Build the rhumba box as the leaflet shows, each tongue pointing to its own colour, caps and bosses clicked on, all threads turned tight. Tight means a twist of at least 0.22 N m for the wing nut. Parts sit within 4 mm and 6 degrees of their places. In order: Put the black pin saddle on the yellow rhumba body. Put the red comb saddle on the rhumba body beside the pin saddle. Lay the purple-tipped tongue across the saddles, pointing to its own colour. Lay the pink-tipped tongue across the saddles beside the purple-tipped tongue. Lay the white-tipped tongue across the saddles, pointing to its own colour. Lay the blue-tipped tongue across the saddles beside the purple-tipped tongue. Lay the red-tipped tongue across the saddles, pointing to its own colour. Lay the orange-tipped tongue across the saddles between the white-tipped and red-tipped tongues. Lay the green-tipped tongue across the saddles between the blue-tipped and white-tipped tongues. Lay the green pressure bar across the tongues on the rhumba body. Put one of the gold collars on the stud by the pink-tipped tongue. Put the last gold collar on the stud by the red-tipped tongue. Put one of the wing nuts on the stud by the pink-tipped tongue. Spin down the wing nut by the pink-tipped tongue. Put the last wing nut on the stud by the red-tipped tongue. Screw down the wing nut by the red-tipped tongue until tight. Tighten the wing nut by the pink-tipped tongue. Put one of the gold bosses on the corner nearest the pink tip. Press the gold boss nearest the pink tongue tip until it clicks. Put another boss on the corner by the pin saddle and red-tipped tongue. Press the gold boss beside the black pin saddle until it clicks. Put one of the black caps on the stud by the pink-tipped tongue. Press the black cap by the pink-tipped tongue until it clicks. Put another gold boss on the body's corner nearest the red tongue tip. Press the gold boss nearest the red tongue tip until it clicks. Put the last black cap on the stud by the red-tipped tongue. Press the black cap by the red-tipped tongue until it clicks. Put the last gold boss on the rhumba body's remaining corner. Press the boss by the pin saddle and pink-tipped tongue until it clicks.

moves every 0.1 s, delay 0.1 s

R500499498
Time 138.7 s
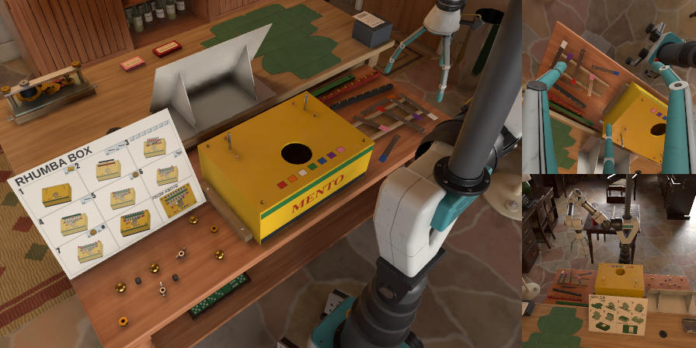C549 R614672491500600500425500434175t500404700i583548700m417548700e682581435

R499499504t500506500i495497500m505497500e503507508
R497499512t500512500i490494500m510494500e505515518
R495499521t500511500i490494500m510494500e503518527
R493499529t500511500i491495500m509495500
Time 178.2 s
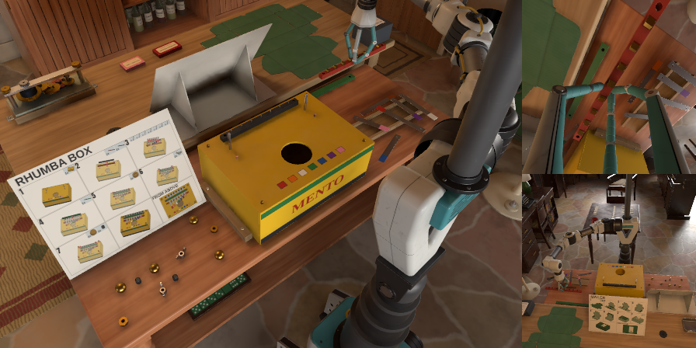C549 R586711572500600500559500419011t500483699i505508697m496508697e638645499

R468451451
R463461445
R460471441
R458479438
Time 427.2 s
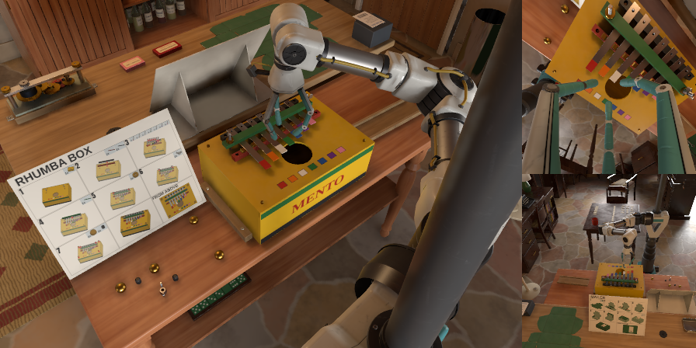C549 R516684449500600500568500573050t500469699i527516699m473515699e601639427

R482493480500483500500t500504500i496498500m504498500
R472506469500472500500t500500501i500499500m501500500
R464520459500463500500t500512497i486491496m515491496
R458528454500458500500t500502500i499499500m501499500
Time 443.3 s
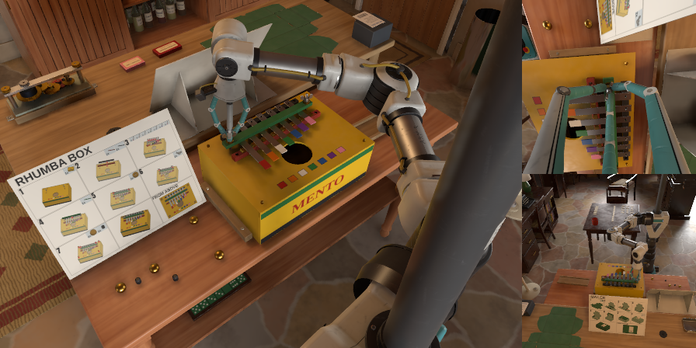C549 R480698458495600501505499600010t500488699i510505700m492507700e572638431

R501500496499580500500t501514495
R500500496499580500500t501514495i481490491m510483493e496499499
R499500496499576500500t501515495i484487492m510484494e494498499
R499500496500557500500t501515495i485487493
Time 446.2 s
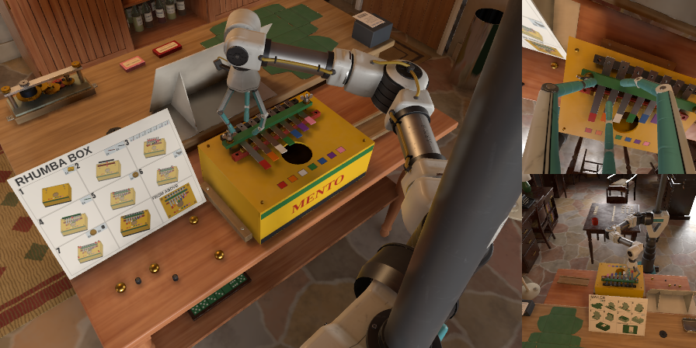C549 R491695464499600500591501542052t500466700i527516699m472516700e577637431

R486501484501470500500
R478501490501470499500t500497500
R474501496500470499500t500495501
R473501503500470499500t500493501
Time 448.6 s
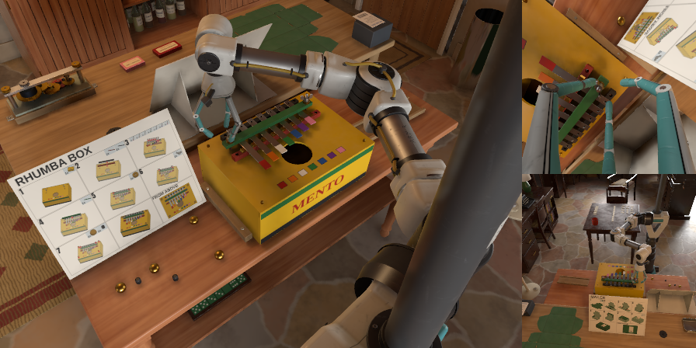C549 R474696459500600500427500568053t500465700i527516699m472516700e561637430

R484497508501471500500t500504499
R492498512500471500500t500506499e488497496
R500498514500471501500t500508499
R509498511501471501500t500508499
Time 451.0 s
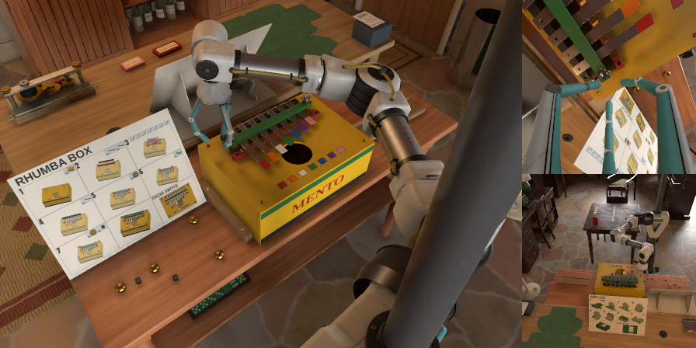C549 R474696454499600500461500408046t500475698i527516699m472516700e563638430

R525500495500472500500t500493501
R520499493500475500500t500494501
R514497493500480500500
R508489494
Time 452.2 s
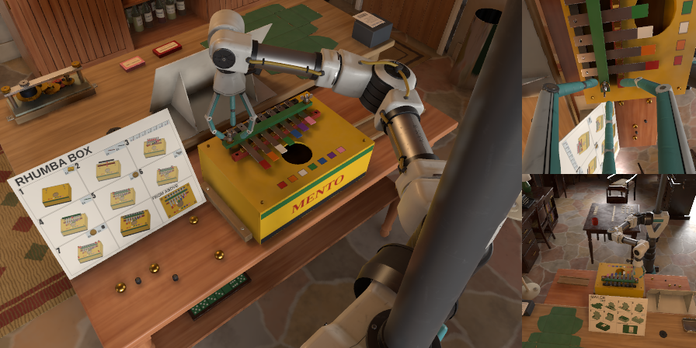C549 R483692456500600500501500400051t500468699i527516699m472516700e570637430

hold
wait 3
R500500499500491500500t500505500i496497500m505497500
R500501500500483500500t500511500i491494500m510494500
R500502500500476500500t500501500i499499500m502499499e500501500
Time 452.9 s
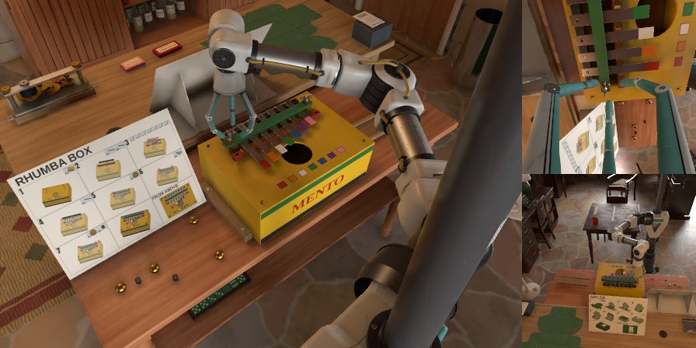C549 R483692456500600500505500400044t500472699i525514699m476514700e570637430

R499504500500475500500t500513496i484491495m516490494
R499510500500481500500t500503500i498499500m503498500
R500515499500492500500t500502501i498499501
R500514498500511500500t500506499i492495498m508496498
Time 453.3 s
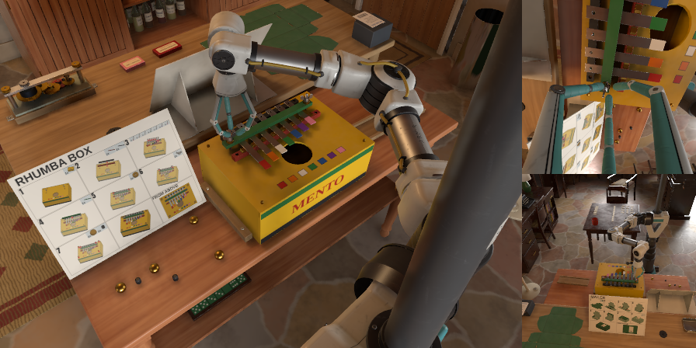C549 R482693457500600500527500404019t500482697i514508697m487507697e569637431

R499509496500530500500t500525491i469482486m531483486
R498503495500549500500t500498501i503502501m497502501e500501500
R497500493500562500500t500492503m486507505e499499500
R496499493500570500500t500489504i512508505e498498500
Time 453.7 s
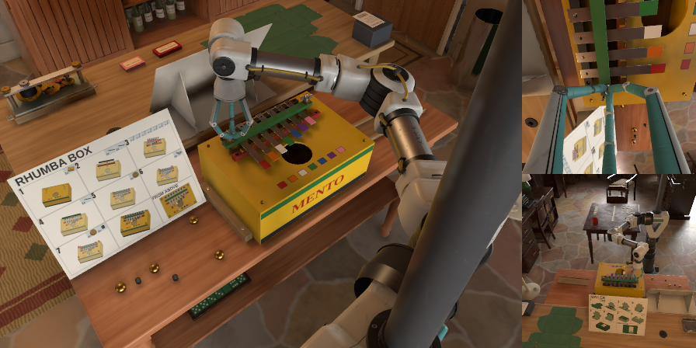C549 R482697456500600500497500400009t500485698i509505696m494505695e570639431

R494500495500573500500t500497501m488506504e495500500
R494499496500575500500m497501501e494500500
R494498497500575500500t500502499e496500499
R494498499500575500500e494499499
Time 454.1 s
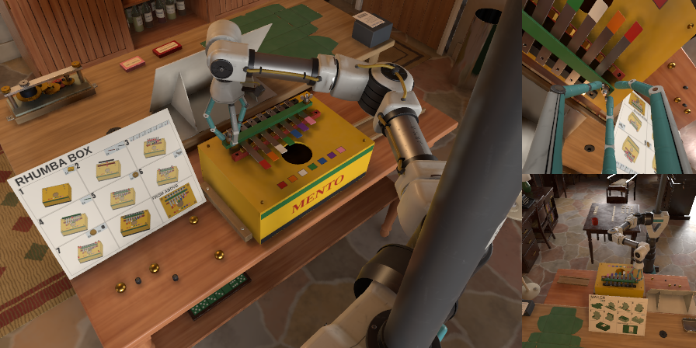C549 R481697455500600500428500431028t500478700i517510699m484511699e569638431

R494498500500575500500t500502499m498498500e494499499
R494499501500576500500t500502500m497498500e494500499
R495499502500576500500t500502500e495500499
R496498503500576501500t500503500m497497501e495500500
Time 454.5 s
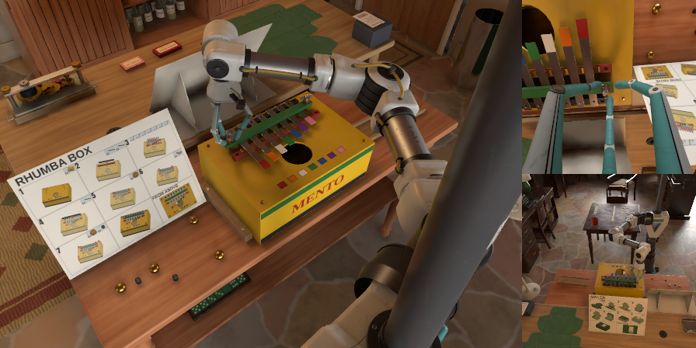C549 R479697456500600500400500504028t500479700i517510699m484511699e567638430

R497498504500575501500e496500500
R498498504500575500500e498500499
R499499504500575500500t500504499m496496500e496500500
R500499504500571500500e497500500
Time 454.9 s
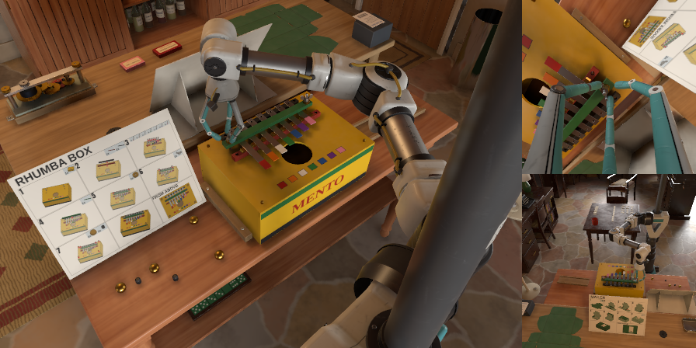C549 R478697457500600500434500575028t500478700i517510699m485512700e566637430

R501499503500566501500e498500501
R501498503500557501500t500505498m494494500
R501498502500549501500t500506498m493493500
R501498501500539500500t500507498m491492500
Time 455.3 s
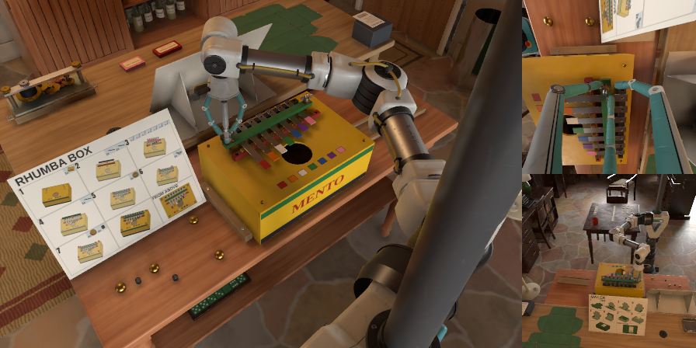C549 R478697459500600500497500600028t500477700i517510699m486513699e565637430

R500498500500531500500t500508498
R500498499500520500500m490491501
Rt500509498m489491501
Rt500509498m489490501
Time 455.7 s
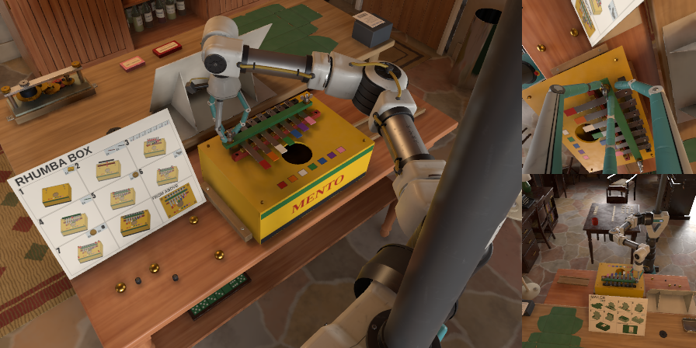C549 R479697459500600500528500596028t500477700i517510699m486513699e565637430

Rt500510498m488489501
Rm487488501
Rt500511498m486488501
R499498498501499500500t500511497m486487500
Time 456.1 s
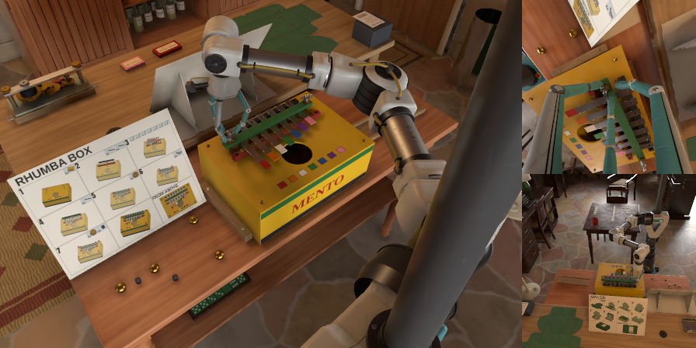C549 R479697459500600500529500596028t500477700i517510699m486513699e565637430

R498498497501487500500t500512497m485486500
R497499497501474500500
R497499496500463500500t500512497m485486500e499500499
R497497495500459500500m486486500
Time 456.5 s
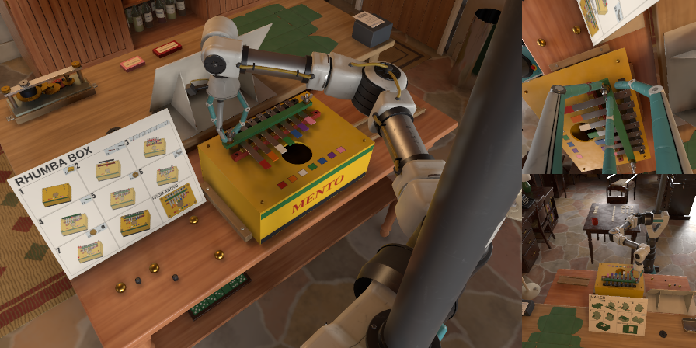C549 R478697459500600500513500599028t500480700i517510699m482511699e565638430

R499490496500469500500m489487500
R500482496500482500500t500509497m492489500
R501482498m495491499
R501485498t500506498m497491499
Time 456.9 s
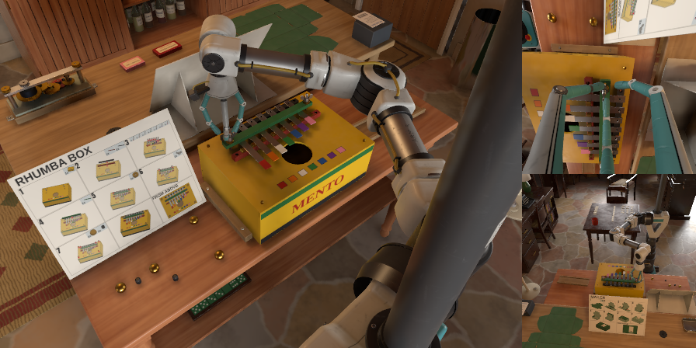C549 R477696458500600500482500598028t500483699i517510699m476507701e565637430

Rt500499500m499491498
Rt500492502m508508500
Rt500492502m509510500
Rm508509500
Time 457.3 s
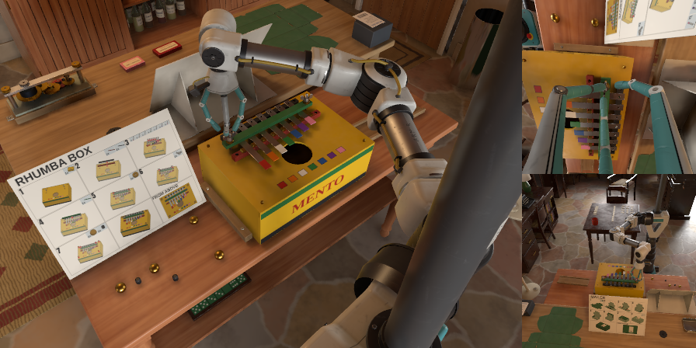C549 R477693458499600500480500598026t500484698i517510699m477504700e564635430

R501497498500499500500t500498501
R503490500500497500500
R507482503500492500500
R516480509501480500500
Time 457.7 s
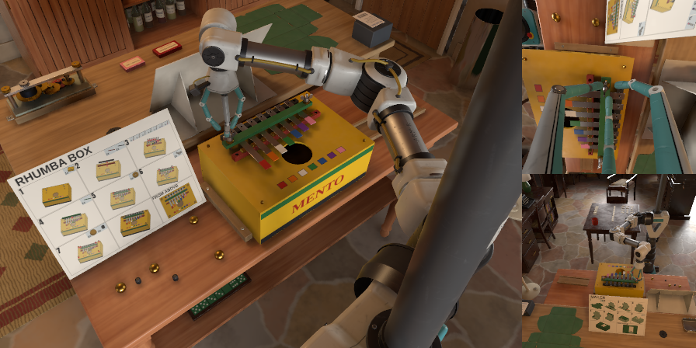C549 R478692459500600500479500598027t500480700i517510699m483510699e564635430

R526484515501467500500
R533490521501457500500e522497502
R538495524500452500500
R539497524500450500500
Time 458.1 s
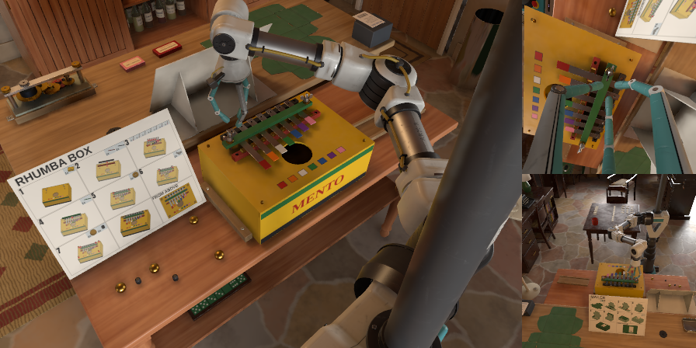C549 R485687464499600500447499585027t500480700i517510699m483510699e569634430

R540498524500449499500
R540498524500449499500
R539499525501448499500
R539499525501448500500e521502500
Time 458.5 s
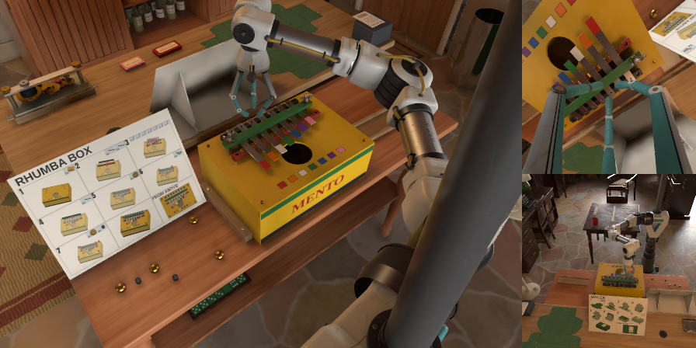C549 R496687471500600500414500552027t500480700i517510699m483510699e577634431

R539498525501448500500e521501499
R540498524500449500500e521500498
R540498524500449500500e519501498
R540499524500449499500e517501498
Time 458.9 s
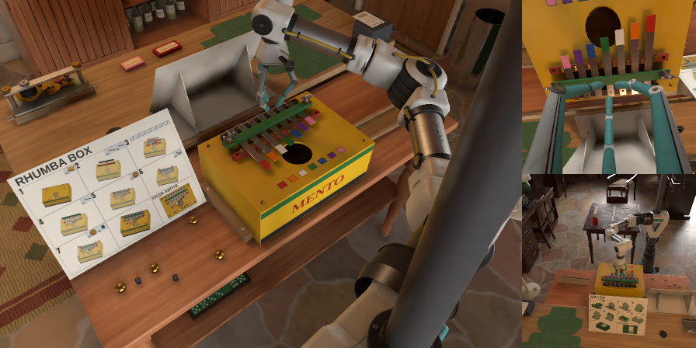C549 R510687480499600500400499492027t500480700i517510699m483510699e585635430

R539498525501448499500
R539498525501448499500
R539498524501448500500
R540498524500448500500
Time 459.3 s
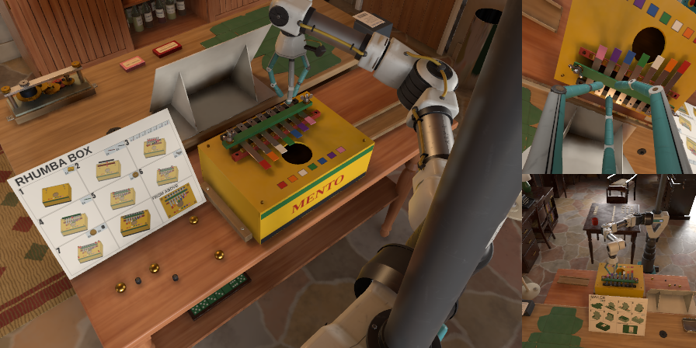C549 R521687488500600500416500446027t500480700i517510699m483510699e590635430

R540499524500449500500
R536504522500453500500e508501498
R531510519501459500500
R522514513501471500500
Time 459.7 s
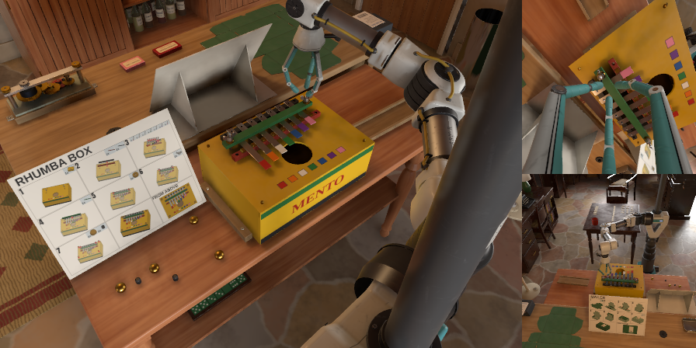C549 R534688496500600499461499408027t500480700i517510699m483510699e594636429

R512515506
R505511502
hold
hold
